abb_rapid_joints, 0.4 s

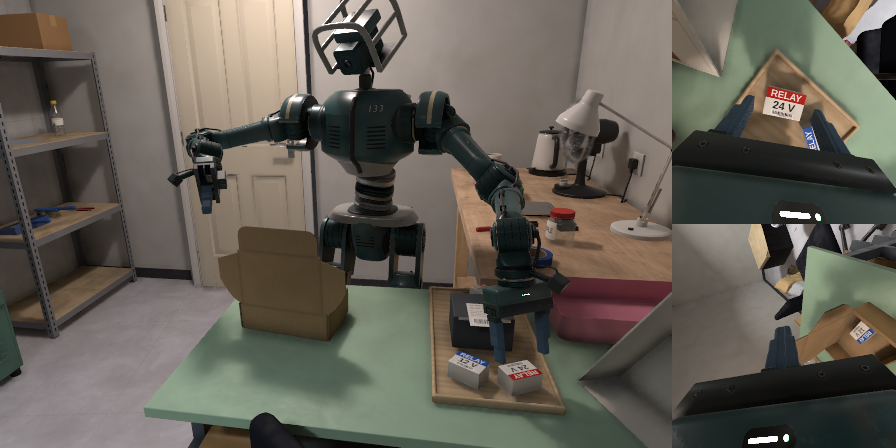R joints 67 63 -69 110 60 -33 -67, 579 -200 1122, 75 48 -46, -39 -25 -89, 0. L joints 58 38 -43 43 46 -75 35, 616 481 918, 22 16 -96, 62 -79 1, 79. Torso joints 483. Base. Camera 1376 444 1393, -88 -36 -31, -37 93 -3
T_ROB_R: MoveAbsJ [66.5,62.9,-68.7,110.0,60.1,-33.2,-67.2], vmax, fine, tool0;
T_ROB_R: g_MoveTo 0.0;
T_ROB_L: MoveAbsJ [58.4,37.9,-43.5,43.2,46.3,-75.1,35.1], vmax, fine, tool0;
T_ROB_L: g_MoveTo 79.3;
Set_torso [483.2];
Set_base [0.0,0.0,0.0];

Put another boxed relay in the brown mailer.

T_ROB_R: MoveAbsJ [66.5,62.8,-68.7,109.9,60.2,-33.1,-67.3], vmax, fine, tool0;
T_ROB_L: MoveAbsJ [58.6,34.2,-43.6,34.7,45.8,-69.4,31.0], vmax, fine, tool0;
